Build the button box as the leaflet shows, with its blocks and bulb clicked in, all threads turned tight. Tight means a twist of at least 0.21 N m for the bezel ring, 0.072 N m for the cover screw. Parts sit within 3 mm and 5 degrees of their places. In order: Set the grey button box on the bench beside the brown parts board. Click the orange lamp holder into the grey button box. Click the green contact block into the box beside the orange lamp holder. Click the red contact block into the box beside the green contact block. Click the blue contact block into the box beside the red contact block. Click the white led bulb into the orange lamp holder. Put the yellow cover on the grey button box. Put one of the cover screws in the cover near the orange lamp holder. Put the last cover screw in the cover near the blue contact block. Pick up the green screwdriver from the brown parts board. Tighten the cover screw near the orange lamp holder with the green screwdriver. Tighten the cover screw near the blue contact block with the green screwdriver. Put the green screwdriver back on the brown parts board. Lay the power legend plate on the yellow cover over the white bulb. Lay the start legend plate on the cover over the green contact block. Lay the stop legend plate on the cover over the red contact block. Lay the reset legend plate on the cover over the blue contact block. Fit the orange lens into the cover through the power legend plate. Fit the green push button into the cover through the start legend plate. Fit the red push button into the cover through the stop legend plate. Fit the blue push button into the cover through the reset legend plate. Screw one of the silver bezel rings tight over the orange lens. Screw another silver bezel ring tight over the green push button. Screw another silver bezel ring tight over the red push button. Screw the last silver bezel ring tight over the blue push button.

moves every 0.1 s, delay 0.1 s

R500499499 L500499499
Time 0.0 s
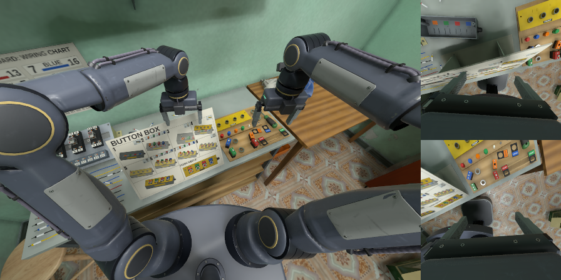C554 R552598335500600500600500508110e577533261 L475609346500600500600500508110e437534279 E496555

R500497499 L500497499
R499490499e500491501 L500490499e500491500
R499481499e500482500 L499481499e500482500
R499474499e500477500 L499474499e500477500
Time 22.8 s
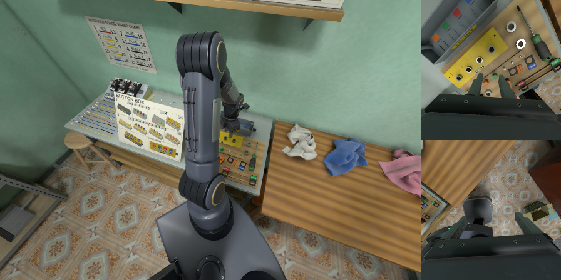C555 R617598229500600500550500414110e562533174 L522662368501600500548499412036e494540330 E560555

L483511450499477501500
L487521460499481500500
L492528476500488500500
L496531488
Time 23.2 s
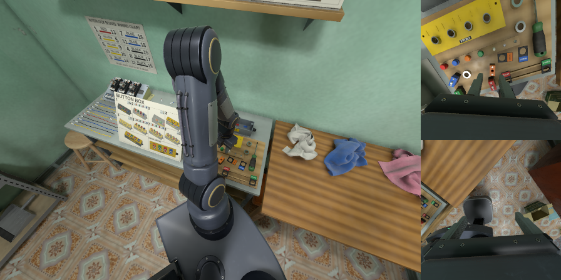C555 R617598229500600500550500414110e562533175 L516667347501600500574499433036e492537324 E560555

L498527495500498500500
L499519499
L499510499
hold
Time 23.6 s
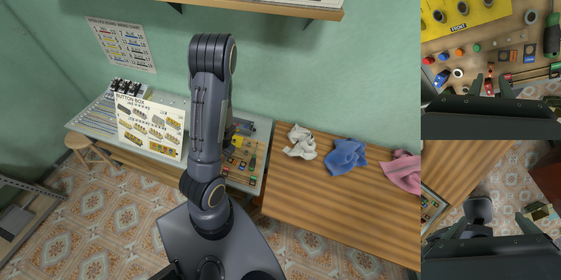C555 R617598229500600500550500414110e562533174 L514677344501600500578500437036e501542332 E560555

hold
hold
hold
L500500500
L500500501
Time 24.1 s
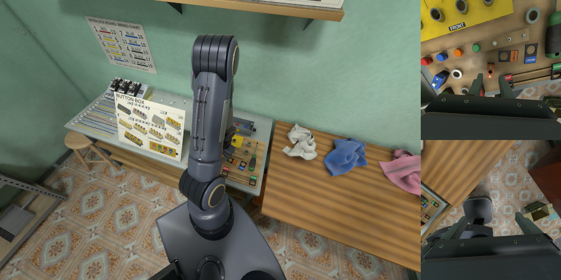C555 R617598229500600500550500414110e562533174 L514678344501600500578500437036e502543333 E560555

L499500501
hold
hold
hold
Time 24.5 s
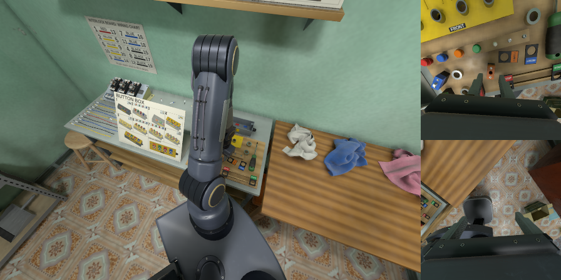C555 R617598229500600500550500414110e562533174 L515679344501600500578500437036e502543333 E560555

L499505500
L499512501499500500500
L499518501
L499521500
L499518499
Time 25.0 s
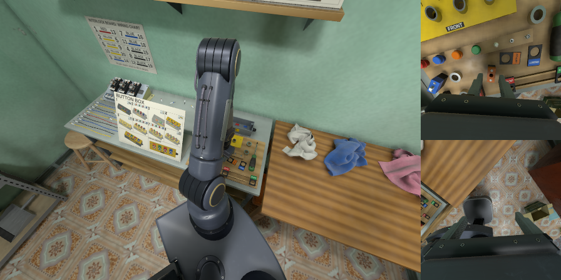C555 R617598229500600500550500414110e562533174 L514683345501600499578499437036e505547338 E560555

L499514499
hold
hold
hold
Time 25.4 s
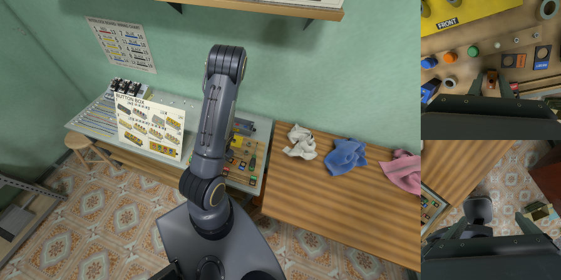C555 R617598229500600500550500414110e562533174 L514689345501600499578499437036e510553342 E560555

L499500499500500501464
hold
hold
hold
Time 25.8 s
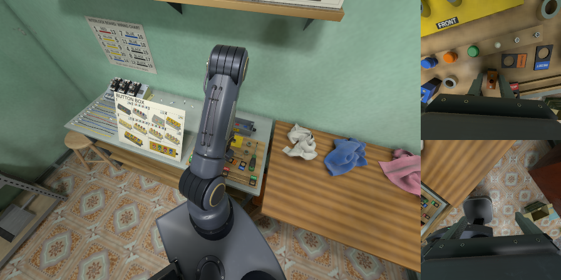C555 R617598229500600500550500414110e562533174 L514689345500600499578500437036e511553342 E560555

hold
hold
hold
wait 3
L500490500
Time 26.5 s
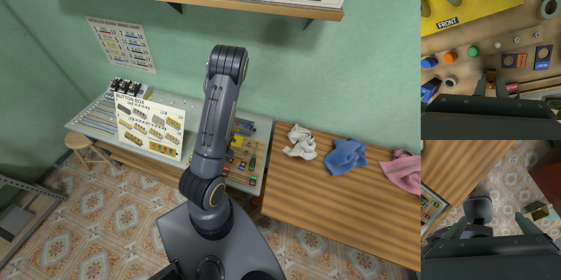C555 R617598229500600500550500414110e562533174 L514689345500600499578500437019e511553342 E560555

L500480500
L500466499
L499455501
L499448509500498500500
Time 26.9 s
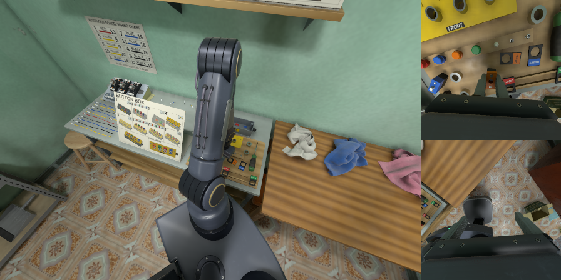C555 R617598229500600500550500414110e562533174 L514682345500600499578500437019e505546336 E560555

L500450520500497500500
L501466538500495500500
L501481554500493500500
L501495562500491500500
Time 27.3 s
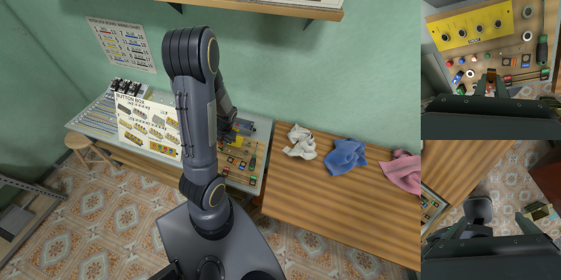C555 R617598229500600500550500414110e562533175 L515662357500600499581500442019e491537323 E560555

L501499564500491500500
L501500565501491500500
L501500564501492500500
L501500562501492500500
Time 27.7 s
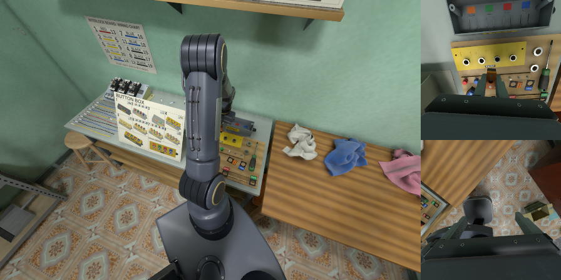C555 R617598229500600500550500414110e562533174 L515662383500600499588500452019e496543333 E560555

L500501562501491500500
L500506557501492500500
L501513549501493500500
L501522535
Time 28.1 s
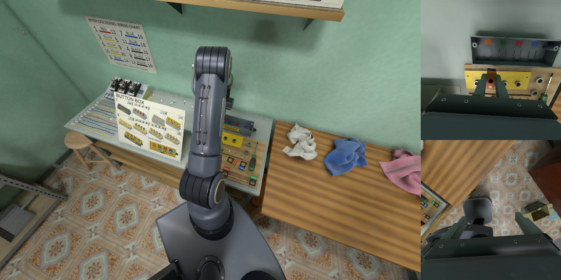C555 R617598229500600500550500414110e562533174 L516663405500600499592500462019e501555346 E560555

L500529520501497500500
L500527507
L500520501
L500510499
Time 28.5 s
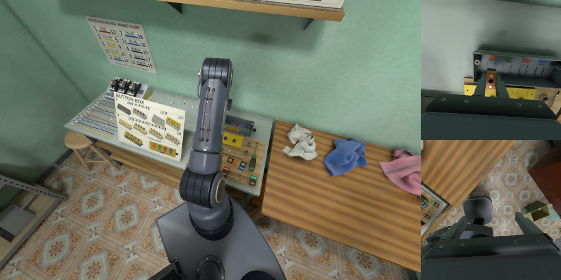C555 R617598229500600500550500414110e562533174 L516674415500600499594500466019e504566355 E560555

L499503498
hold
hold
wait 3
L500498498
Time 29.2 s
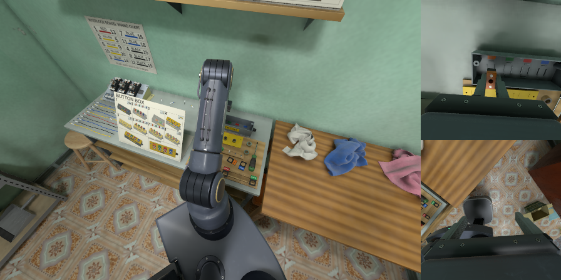C555 R617598229500600500550500414110e562533174 L516677415500600499594500466019e505568356 E560555

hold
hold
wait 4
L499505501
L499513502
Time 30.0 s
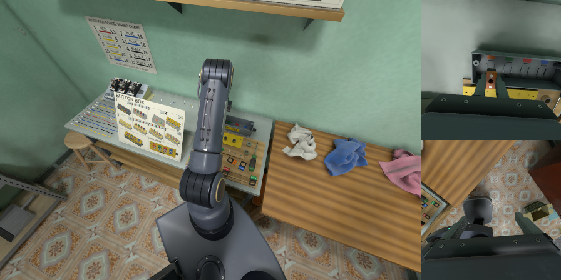C555 R617598229500600500550500414110e562533174 L516676415500600499594500466019e505568356 E560555

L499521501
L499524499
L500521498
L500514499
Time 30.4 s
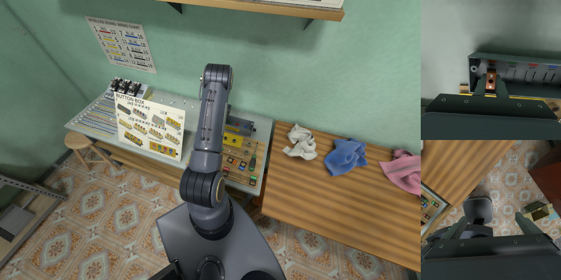C555 R617598229500600500550500414110e562533174 L516685415500600499594500466019e505573358 E560555

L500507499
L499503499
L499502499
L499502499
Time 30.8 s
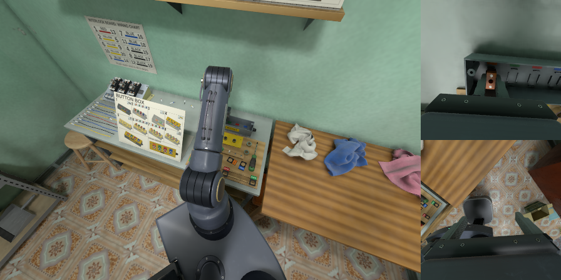C555 R617598229500600500550500414110e562533174 L516689415500600499594500466019e506576360 E560555

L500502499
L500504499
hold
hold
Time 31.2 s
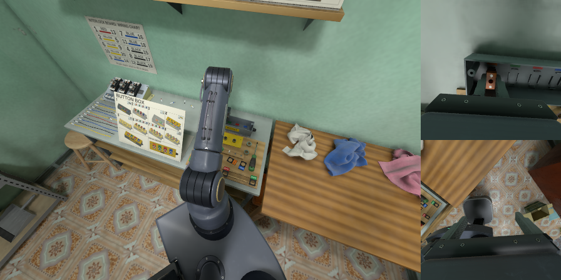C555 R617598229500600500550500414110e562533174 L516689416499600499594500466019e506576360 E560555

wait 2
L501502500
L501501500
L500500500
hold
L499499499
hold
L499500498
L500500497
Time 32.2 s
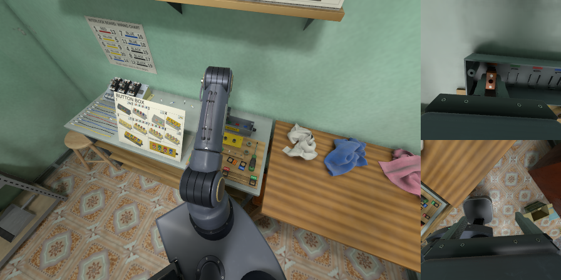C555 R617598229500600500550500414110e562533174 L516689415500600499594500466019e506576360 E560555

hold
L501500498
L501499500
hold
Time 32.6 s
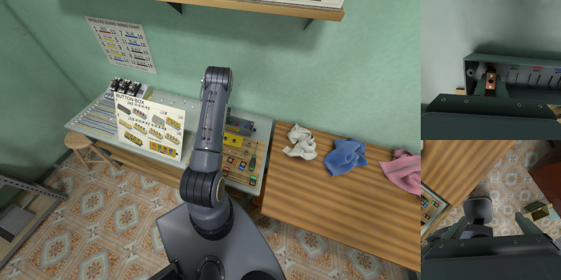C555 R617598229500600500550500414110e562533174 L516689415500600499594500466019e506576360 E560555

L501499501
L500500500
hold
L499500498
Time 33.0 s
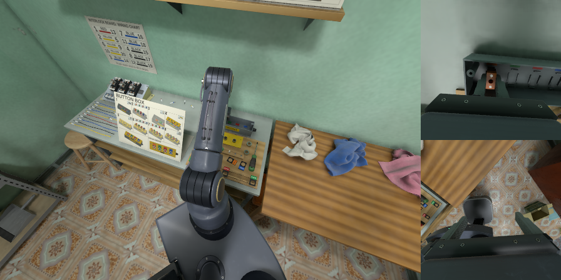C555 R617598229500600500550500414110e562533174 L516690415500600499594500466019e506577360 E560555

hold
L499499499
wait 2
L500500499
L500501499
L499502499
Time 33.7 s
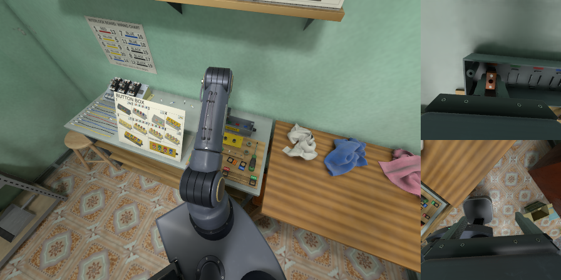C555 R617598229500600500550500414110e562533174 L516690415500600499594500466019e506577360 E560555

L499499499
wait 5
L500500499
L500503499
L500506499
